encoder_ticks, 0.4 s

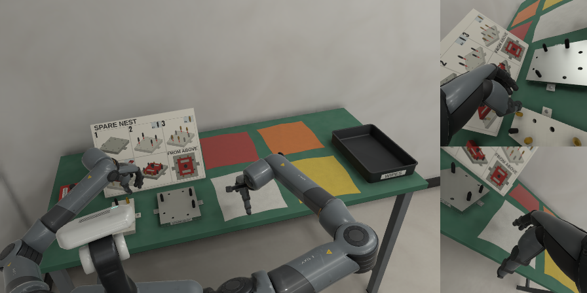R joints 64 92 -58 104 -94 55 -157, 571 -266 921, 0 0 -100, 99 17 0, 96, tips 17 -13 122, 29 106 123, 6 107 125, -18 107 121. L joints 55 49 -35 97 64 -76 14, 668 145 920, 0 0 -100, -84 54 0, 25, tips 17 -26 123, 25 -68 125, 6 -67 124, -13 -40 67. Torso joints 519. Base. Camera -315 -205 1778, 82 1 -58, -3 -100 -6
2771,3092,1392,3235,984,2679,263,96,17,-13,122,29,106,123,6,107,125,-18,107,121,2672,2602,1649,3150,2774,1188,2207,25,17,-26,123,25,-68,125,6,-67,124,-13,-40,67,519,0,0,2048

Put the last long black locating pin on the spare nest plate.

2772,3092,1392,3235,983,2680,263,96,17,-13,122,29,106,124,6,107,125,-18,107,121,2623,2665,1703,3150,2828,1193,2135,25,17,-26,123,26,-68,125,6,-67,124,-13,-40,67,519,0,0,2048
